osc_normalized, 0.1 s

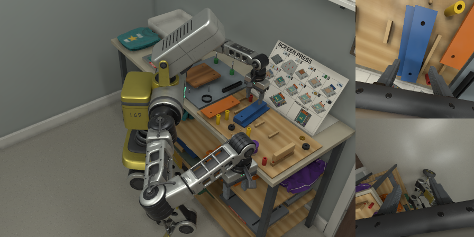R 299 -389 1056, 0 0 -100, -83 -56 0, 60. L 431 291 901, 0 1 -100, -74 67 1, 61. Base. Camera 176 -1167 2051, -6 75 -66, 100 7 -1

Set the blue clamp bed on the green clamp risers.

[0.000, 0.000, 0.000, 0.000, 0.000, 0.000, -0.09, 0.003, -0.001, -0.072, -0.008, -0.006, 0.001, -0.11, 0.000, 0.000, 0.000]
